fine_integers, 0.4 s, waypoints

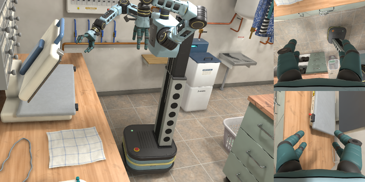R 578 -80 187, 54 64 -55, 66 10 75, 76, tips 19 -46 131, 19 46 131, -19 46 131, -19 -46 131. L 301 455 425, 0 0 -100, 0 -100 0, 112, tips 19 66 131, 19 -66 131, -19 -66 131, -19 66 131. Base. Camera 578 1656 845, -21 -84 -49, -98 17 11
57849,-8015,18735,14586,22368,14205,7553,1857,-4613,13100,1857,4560,13140,-1857,4559,13140,-1857,-4551,13141,30128,45538,42516,31383,-6,-22,11170,1857,6608,13105,1857,-6608,13104,-1857,-6608,13104,-1857,6611,13103,0,0,0

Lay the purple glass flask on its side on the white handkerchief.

56305,-13603,13474,18279,16627,19738,7581,1857,-4611,13120,1857,4590,13138,-1857,4590,13138,-1857,-4586,13138,30134,45492,42547,31407,-17,-3,11170,1857,6608,13105,1857,-6608,13104,-1857,-6608,13104,-1857,6611,13103,-1,1,0
